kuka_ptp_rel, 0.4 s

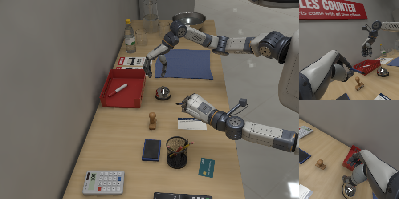R joints -17 64 51 98 61 -83 29, 374 -528 188, 16 20 -97, 76 -65 -1, 41, tips 15 17 125, 21 74 126, 4 73 126, -12 73 121, -28 75 109. L joints 72 3 -87 69 -13 18 104, 431 -271 201, -13 -79 -60, -32 61 -73, 0, tips 16 -37 124, 16 -56 126, 6 -45 63, -10 -42 57, -22 -42 52. Torso joints 647. Camera 1027 299 888, -46 -63 -63, -78 63 -5

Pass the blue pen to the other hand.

R: PTP_REL {A1 -1.90, A2 -0.07, A3 0.12, A4 12.44, A5 10.80, A6 -6.31, A7 -4.28}
R: GRIP(30.3)
R: SET_thumb({thumb_x 0.5, thumb_y 6.8, thumb_z -1.0})
R: SET_index({index_x 0.0, index_y -2.2, index_z -0.5})
R: SET_middle({middle_x 0.0, middle_y -1.1, middle_z -0.5})
L: PTP_REL {A1 -24.44, A2 -9.22, A3 13.04, A4 -4.82, A5 4.48, A6 -1.48, A7 -15.28}
L: SET_thumb({thumb_x -0.6, thumb_y 6.4, thumb_z 1.6})
L: SET_index({index_x -1.0, index_y -6.4, index_z 2.5})
